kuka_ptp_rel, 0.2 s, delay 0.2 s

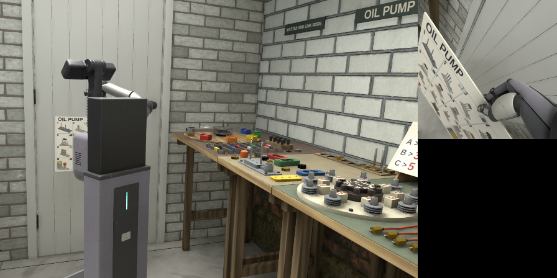R joints 160 54 42 85 -69 -91 44, 467 -303 954, -24 17 -96, 87 -41 -29, 0, tips 13 34 104, 18 44 106, 4 43 104, -11 41 102. Torso joints 515. Base. Camera -1256 923 1203, 59 -79 -16, -79 -61 6

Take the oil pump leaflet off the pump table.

PTP_REL {A1 0.04, A2 -0.01, A3 -0.13, A4 0.03, A5 0.03, A6 0.10, A7 -0.02}
SET_torso({t1 -16.6})
